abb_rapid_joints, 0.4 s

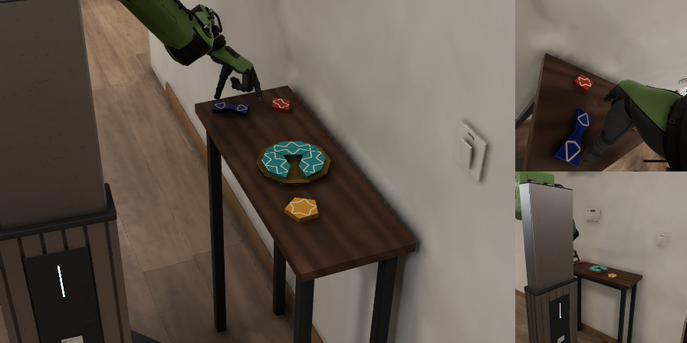R joints 8 34 65 -102 104, 308 -523 55, -24 8 -97, -52 -85 6, 71, tips 15 -12 123, 15 106 124, 6 44 74, -10 40 66. Torso joints 901. Base. Camera -1533 -21 1209, 77 -23 -59, -29 -96 0
MoveAbsJ [7.7,34.0,65.1,-101.9,103.5], vmax, fine, tool0;
g_MoveTo 71.4;
Set_thumb [14.9,-11.7,123.1];
Set_index [15.2,105.6,123.6];
Set_middle [6.3,43.7,74.2];
Set_ring [-10.0,40.0,66.0];
Set_torso [900.9];
Set_base [0.0,0.0,0.0];

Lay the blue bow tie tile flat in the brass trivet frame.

MoveAbsJ [7.8,34.0,65.1,-102.0,103.5], vmax, fine, tool0;
Set_thumb [15.2,-11.7,122.7];
Set_index [15.4,105.4,124.0];
Set_middle [6.3,43.7,74.3];
Set_ring [-10.0,39.9,65.5];
Set_base [-0.2,0.0,2.9];
